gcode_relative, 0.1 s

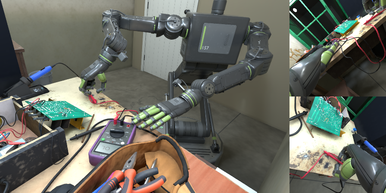R 401 -553 12, 1 0 -100, 52 -85 1, 9, tips 18 30 106, 18 64 107, 6 44 74, -10 40 66, -21 39 60. L 553 -313 -24, 24 -39 -89, -48 75 -46, 28, tips 56 -104 75, 26 -141 101, 4 -153 102, -17 -142 102, -39 -121 88. Camera 1031 -364 358, -88 2 -47, -1 100 7

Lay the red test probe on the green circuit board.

T1 G91 G1 X1.8 Y-1.4 Z-1.3 A0.0 B0.0 C0.0 S9.4
T2 G91 G1 X0.0 Y0.0 Z0.0 A0.0 B0.0 C0.0 S13.5
